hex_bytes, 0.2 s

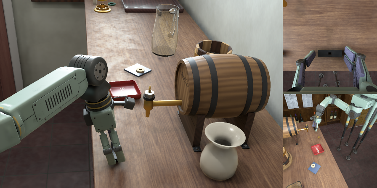R -38 616 722, 26 96 4, 16 0 -99, 84. Camera 637, 3 52 85, 100 -6 0

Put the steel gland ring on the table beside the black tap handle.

8217FF7878008008004C2
